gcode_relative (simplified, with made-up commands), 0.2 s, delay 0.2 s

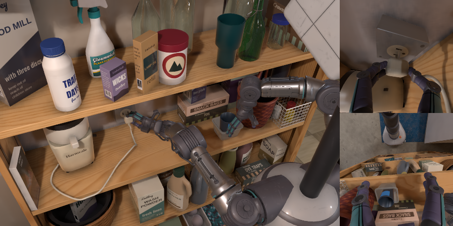R 275 18 184, 0 0 -100, 0 100 0, 83, tips 0 -50 96, 8 49 97, -8 49 97. L 568 320 92, 78 62 -11, 3 -20 -98, 30, tips 0 23 95, 8 -18 96, -8 -20 96. Camera -321 539 927, 69 -30 -67, -39 -92 0

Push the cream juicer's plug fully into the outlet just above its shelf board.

T1 G91 G1 X-0.4 Y-0.2 Z0.0
T2 G91 G1 X6.7 Y-0.5 Z0.2 A0.0 B0.0 C0.0 S15.5
